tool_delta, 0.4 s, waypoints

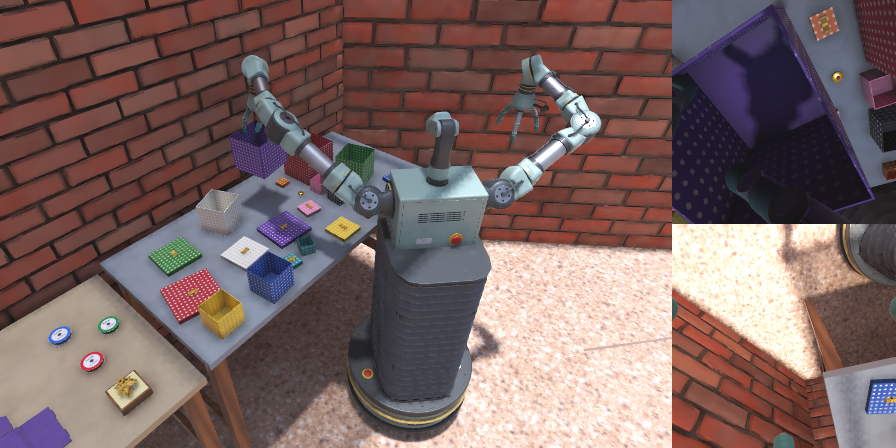R 699 810 1542, 0 100 0, -100 0 -8, 142, tips 0 -82 147, 71 41 147, -71 41 147. L -288 795 1520, 0 100 1, 53 0 85, 103, tips 0 -34 130, 63 -36 150, -63 -36 150. Base. Camera 1936, 0 64 77, 100 1 0

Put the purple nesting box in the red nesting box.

R500500500 L500501496500500500522t500500500i517497493m484497494 B500500500
